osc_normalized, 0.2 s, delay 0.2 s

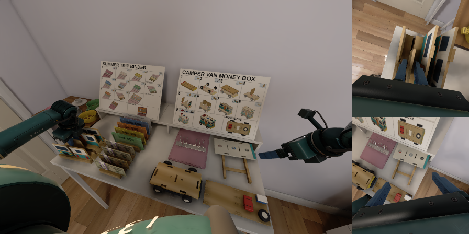R 474 -236 201, 40 31 -86, 61 -79 -1, 110. L 364 611 98, -3 35 -94, 100 8 0, 20. Base. Head 16 39. Camera 112 24 572, 75 22 -62, 28 -96 0

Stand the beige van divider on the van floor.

[0.000, 0.000, 0.000, 0.000, 0.000, 0.000, -0.99, 0.000, 0.000, 0.000, 0.000, 0.000, 0.000, 1.00, 0.000, 0.000, 0.000, 0.000, 0.000]
